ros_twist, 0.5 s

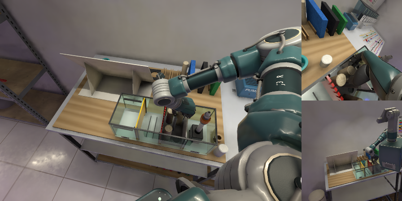R 355 -321 126, 1 0 -100, -28 -96 0, 32, tips 14 20 124, 23 67 125, 6 69 125, -10 43 56, -22 42 51. Base. Head -28 54. Camera 116 -38 708, 51 -27 -81, -47 -88 0

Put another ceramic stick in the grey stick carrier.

twist: {linear: {x: 0.001, y: -0.001, z: 0.029}, angular: {x: 0.00, y: 0.00, z: 0.00}}
gripper: {position: 0.035}
thumb: {thumb_x: 0.000, thumb_y: 0.000, thumb_z: 0.000}
index: {index_x: 0.000, index_y: 0.000, index_z: 0.000}
middle: {middle_x: 0.000, middle_y: 0.000, middle_z: 0.000}
ring: {ring_x: 0.000, ring_y: 0.000, ring_z: 0.000}
little: {little_x: 0.000, little_y: 0.000, little_z: 0.000}
cmd_vel: {linear: {x: 0.000, y: 0.000}, angular: {z: 0.000}}
head: {pan: 0.00, tilt: 0.00}
